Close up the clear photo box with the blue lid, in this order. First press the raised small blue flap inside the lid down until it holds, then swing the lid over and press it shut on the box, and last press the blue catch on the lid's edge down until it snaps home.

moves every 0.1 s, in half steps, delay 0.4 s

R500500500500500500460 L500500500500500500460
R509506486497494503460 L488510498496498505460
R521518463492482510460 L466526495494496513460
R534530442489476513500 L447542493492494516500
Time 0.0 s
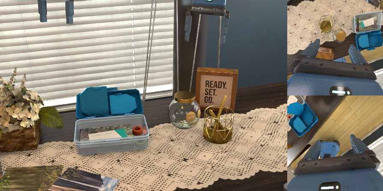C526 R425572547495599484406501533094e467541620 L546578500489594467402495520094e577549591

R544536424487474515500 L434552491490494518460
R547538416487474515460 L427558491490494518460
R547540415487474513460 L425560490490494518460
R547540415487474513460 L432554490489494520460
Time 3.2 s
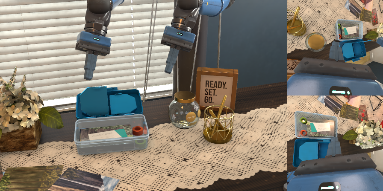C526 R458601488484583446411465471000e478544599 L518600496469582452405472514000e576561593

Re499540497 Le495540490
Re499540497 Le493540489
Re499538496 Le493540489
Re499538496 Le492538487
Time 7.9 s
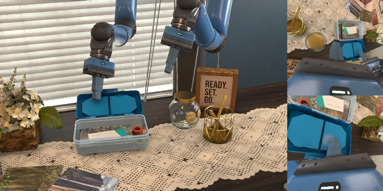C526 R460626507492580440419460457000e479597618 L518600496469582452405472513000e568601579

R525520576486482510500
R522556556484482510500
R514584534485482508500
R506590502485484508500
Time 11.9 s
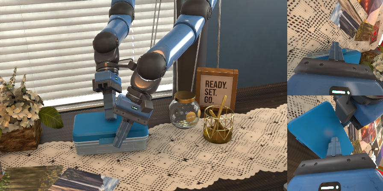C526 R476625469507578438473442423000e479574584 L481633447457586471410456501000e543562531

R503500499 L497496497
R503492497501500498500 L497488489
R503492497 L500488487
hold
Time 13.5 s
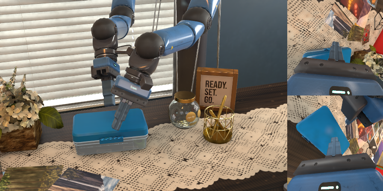C526 R475614475507579439473442423000e479578588 L480617448459583463410457501000e545571538

R501502498500500500540 L501500498500500500540
R503502499500500500536 L501500498500500500529
hold
hold
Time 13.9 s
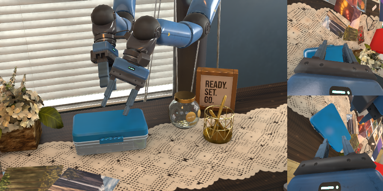C526 R473608487507579439473442423050e479586598 L480608451461580454409459506058e545577544

hold
L500500500
hold
hold
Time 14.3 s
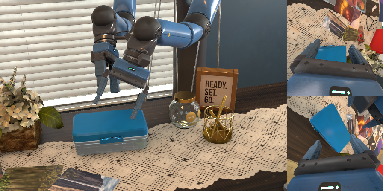C526 R474608486507579439473442423094e479586598 L480609451461579454409459506094e545578544

hold
hold
hold
hold
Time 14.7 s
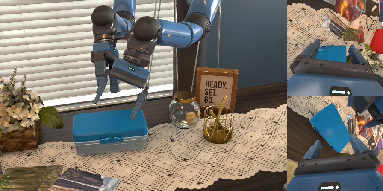C526 R474608486507579439473442423094e479586598 L480609451461579454409459506094e545578544

hold
hold
hold
hold
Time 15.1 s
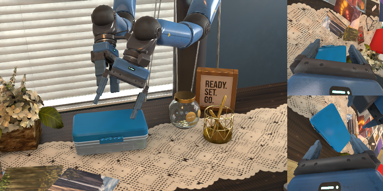C526 R474608487507579439473442423094e479586598 L480609451461579454409459506094e545577544

hold
hold
hold
hold
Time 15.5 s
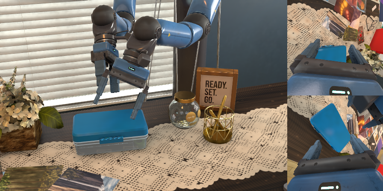C526 R474608486507579439473442423094e479586598 L480609451461579454409459506094e545577544

done
